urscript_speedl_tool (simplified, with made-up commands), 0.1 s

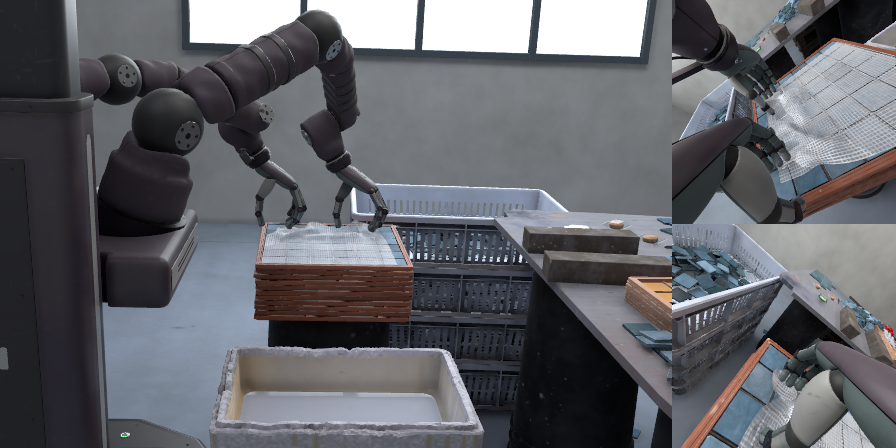R 62 477 1741, -7 100 0, 100 7 5, 64, tips 15 2 140, 21 81 140, 4 82 141, -12 83 136, -28 85 121. L -131 476 1733, -8 100 -1, -99 -9 -14, 50, tips 15 -10 139, 21 -75 140, 4 -74 140, -13 -75 136, -27 -78 121. Camera 1100, 1 26 96, 100 -3 0

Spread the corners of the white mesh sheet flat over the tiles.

right: speedl(in_tool([0.004, -0.005, -0.002, 0.00, 0.00, 0.00]), a=5)
right: rq_move(112)
right: set_thumb([0.000, 0.000, 0.000])
right: set_index([0.000, 0.000, 0.000])
right: set_middle([0.000, 0.000, 0.000])
right: set_ring([0.000, 0.000, 0.000])
right: set_little([0.000, 0.000, 0.000])
left: speedl(in_tool([0.000, 0.000, 0.000, 0.00, 0.00, 0.00]), a=5)
left: rq_move(144)
left: set_thumb([0.000, 0.000, 0.000])
left: set_index([0.000, 0.000, 0.000])
left: set_middle([0.000, 0.000, 0.000])
left: set_ring([0.000, 0.000, 0.000])
left: set_little([0.000, 0.000, 0.000])
